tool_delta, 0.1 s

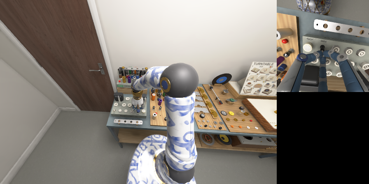R -7 642 400, 0 100 0, -91 0 42, 1, tips 0 -9 146, 8 4 146, -6 4 146. Base. Head 3 48. Camera 1613, 0 74 67, 100 0 0

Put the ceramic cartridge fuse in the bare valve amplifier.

R502498501500500500499t501508495i492494495m508494495 B500500500
